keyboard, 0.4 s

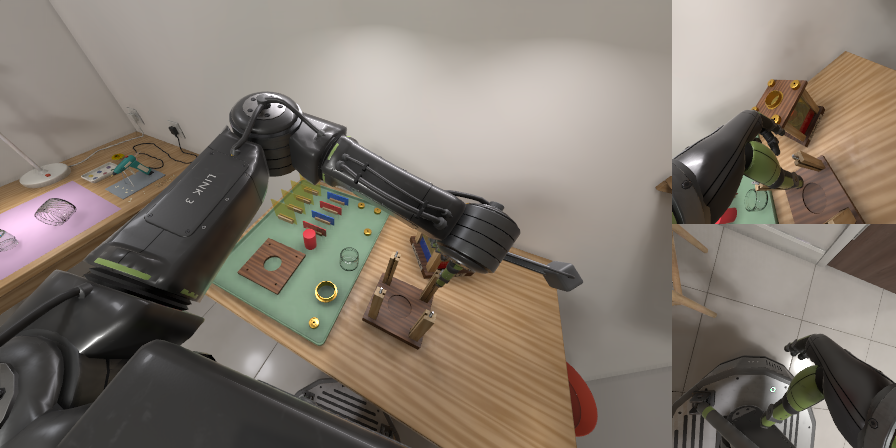R 267 979 -258, -37 77 52, 51 64 -57, 96, tips 15 -12 123, 21 106 124, 4 106 125, -13 107 122, -28 104 102. L 226 396 246, 0 100 1, -51 1 -86, 52, tips 15 -5 126, 17 -91 128, 5 -53 107, -10 -40 66, -21 -39 60. Base. Head 19 48. Camera 1423, 0 74 67, 100 0 0

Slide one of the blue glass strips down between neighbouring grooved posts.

L> z44 thumb 0 5 -2 index 3 -5 -2 middle 2 -28 5
